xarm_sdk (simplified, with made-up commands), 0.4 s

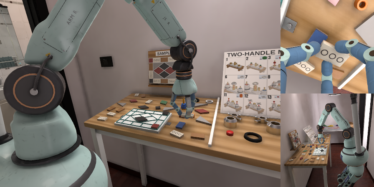R 355 -277 58, 0 -1 -100, 1 -100 1, 26, tips 0 -20 146, 19 11 146, -19 10 146. Base. Camera -230 -426 348, 81 49 -30, 49 -87 -11
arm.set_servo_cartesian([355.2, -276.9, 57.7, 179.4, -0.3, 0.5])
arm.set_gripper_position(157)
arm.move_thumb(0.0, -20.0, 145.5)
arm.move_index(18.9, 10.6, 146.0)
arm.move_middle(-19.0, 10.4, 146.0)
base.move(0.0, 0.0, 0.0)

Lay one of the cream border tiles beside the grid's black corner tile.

arm.set_servo_cartesian([385.2, -189.2, 59.1, 179.7, -0.5, 0.5])
arm.set_gripper_position(70)
arm.move_thumb(0.0, -13.2, 142.6)
arm.move_index(8.0, 4.9, 140.9)
arm.move_middle(-7.6, 4.8, 140.8)
